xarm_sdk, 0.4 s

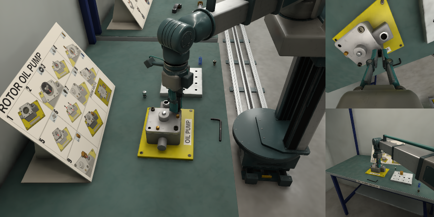R 542 598 947, 0 0 -100, -48 -87 -1, 11. Base. Camera 502 1197 1477, 10 -74 -67, -99 -10 -3
arm.set_servo_cartesian([541.6, 597.6, 946.6, -179.7, -0.1, -29.0])
arm.set_gripper_position(95)
base.move(0.0, 0.0, 0.0)

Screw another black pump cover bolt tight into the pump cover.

arm.set_servo_cartesian([536.9, 595.3, 946.5, -179.7, -0.1, -84.5])
arm.set_gripper_position(0)
base.move(0.0, 0.1, 0.0)
